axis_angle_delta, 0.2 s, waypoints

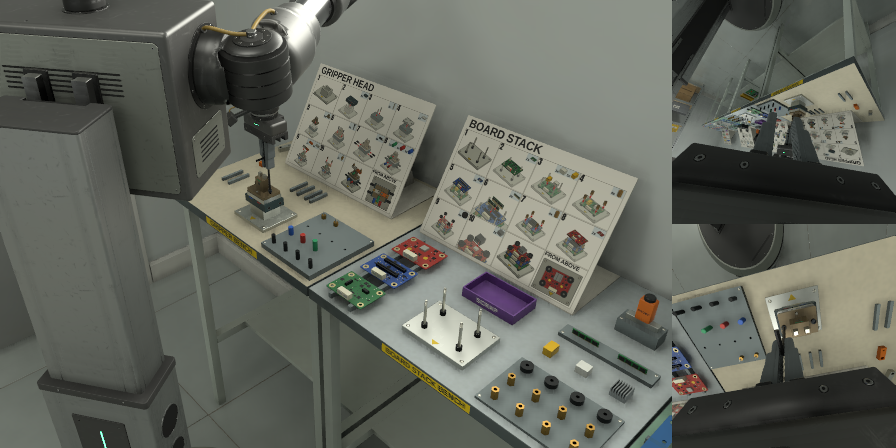R 488 -107 1023, 0 0 -100, 56 83 0, 4. L 399 308 1107, 0 -71 -71, 100 0 0, 22. Base. Camera -860 -622 1774, 81 21 -54, 24 -97 -1

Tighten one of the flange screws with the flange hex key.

right position: -0.1 0.0 -0.5; gripper: 0.0
left position: 0.0 0.0 0.0
base: 0.0 0.0 0.0
